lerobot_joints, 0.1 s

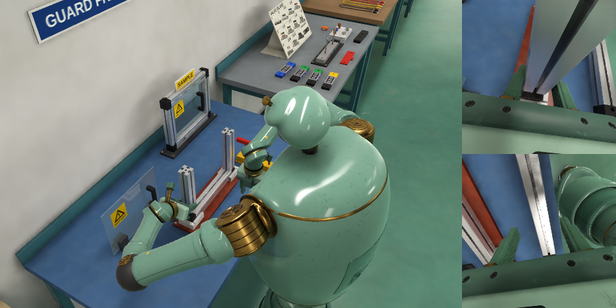R joints 90 29 -112 124 -135 88 -33, 332 -98 135, 2 -1 -100, -96 -28 -1, 67. L joints 54 47 -79 95 -83 31 116, 480 93 113, 24 -79 -56, -96 -29 -1, 40. Torso joints 358. Base. Camera -330 645 1201, 54 -52 -66, -70 -72 -1
{"right_j1.pos": 89.8, "right_j2.pos": 29.0, "right_j3.pos": -111.5, "right_j4.pos": 123.6, "right_j5.pos": -135.4, "right_j6.pos": 88.0, "right_j7.pos": -33.3, "right_grip.pos": 61, "left_j1.pos": 54.1, "left_j2.pos": 46.9, "left_j3.pos": -78.5, "left_j4.pos": 95.4, "left_j5.pos": -83.3, "left_j6.pos": 31.4, "left_j7.pos": 116.3, "left_grip.pos": 36, "t1.pos": 358.3, "forward.pos": 0.0, "left.pos": 0.0, "turn_left.pos": 0.0}

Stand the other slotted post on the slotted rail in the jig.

{"right_j1.pos": 89.8, "right_j2.pos": 29.0, "right_j3.pos": -111.5, "right_j4.pos": 123.6, "right_j5.pos": -135.4, "right_j6.pos": 88.0, "right_j7.pos": -33.3, "right_grip.pos": 61, "left_j1.pos": 53.0, "left_j2.pos": 46.4, "left_j3.pos": -78.1, "left_j4.pos": 94.3, "left_j5.pos": -82.4, "left_j6.pos": 31.3, "left_j7.pos": 114.3, "left_grip.pos": 27, "t1.pos": 358.4, "forward.pos": 0.0, "left.pos": 0.2, "turn_left.pos": 0.0}
